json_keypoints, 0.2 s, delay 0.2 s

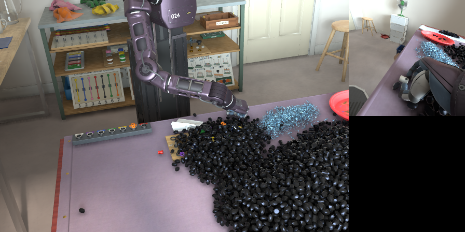R 407 51 2, -42 18 -89, 39 92 1, 11, tips 14 23 90, 14 56 92, 5 37 62, -8 33 55, -18 32 50. Base. Camera 1402 -781 733, -76 42 -49, 52 85 -7
{"arm": {"points": [457.5, 28.8, 108.4, 401.4, 36.4, 1.4, 413.5, 64.8, 1.6], "thumb": [14.4, 22.8, 90.4], "index": [14.3, 56.1, 91.6], "middle": [5.4, 36.5, 61.9], "ring": [-8.0, 33.4, 54.9], "little": [-18.3, 32.4, 49.7]}, "base": [0.0, 0.0, 0.000]}

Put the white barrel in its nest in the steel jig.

{"arm": {"points": [457.7, 28.8, 106.5, 402.2, 38.3, -0.3, 412.5, 62.6, -0.2], "thumb": [14.4, 27.8, 90.4], "index": [15.3, 51.1, 91.6], "middle": [5.4, 36.6, 62.0], "ring": [-9.0, 34.4, 56.0], "little": [-18.1, 32.4, 49.7]}, "base": [0.2, 0.0, 0.000]}
